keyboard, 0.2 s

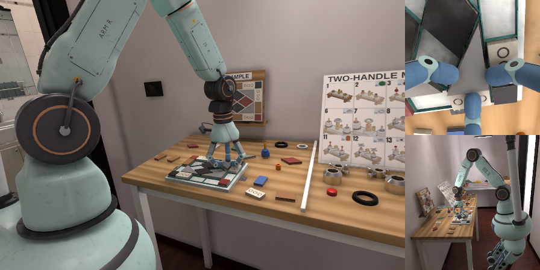R 47 324 669, 1 100 0, 93 -1 35, 27, tips 0 -24 132, 18 12 133, -17 10 133. Base. Camera 348, -3 30 95, 99 11 0

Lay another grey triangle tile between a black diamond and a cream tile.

> f2 x15
